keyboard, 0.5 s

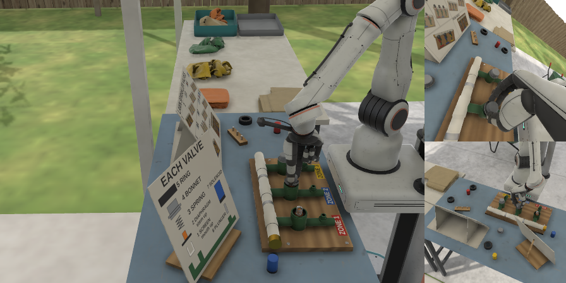R 243 774 1098, -5 99 -15, 31 15 94, 25, tips 21 42 176, 34 87 178, 8 88 177, -15 61 79, -31 59 72. Base. Camera 1723, -1 51 86, 100 1 0

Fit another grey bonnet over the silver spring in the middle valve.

> a2 f4 s7 i8 l3 x15
